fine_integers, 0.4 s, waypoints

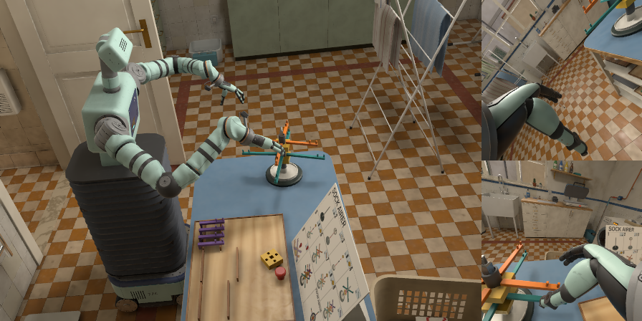R 656 -270 234, 34 45 -82, 81 -59 1, 70, tips 13 -2 104, 20 80 105, 6 80 105. L 505 242 150, 0 0 -100, -100 0 0, 81, tips 13 10 103, 18 -89 104, 3 -90 105. Base. Camera 599 -1636 1256, -4 79 -61, 99 -3 -10
65645,-26978,23400,-24706,-12588,-7745,6963,1262,-203,10442,2007,8013,10526,556,8027,10537,50539,24156,14990,22193,-22186,-9,8060,1269,1031,10332,1783,-8903,10426,345,-8952,10525,0,0,0

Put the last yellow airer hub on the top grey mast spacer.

62337,-40818,18152,-26067,-10461,-8121,6966,1223,-171,10433,2002,8043,10521,551,8061,10535,50534,24131,14997,22198,-22183,-15,8060,1267,1031,10332,1784,-8903,10426,345,-8952,10525,0,0,2
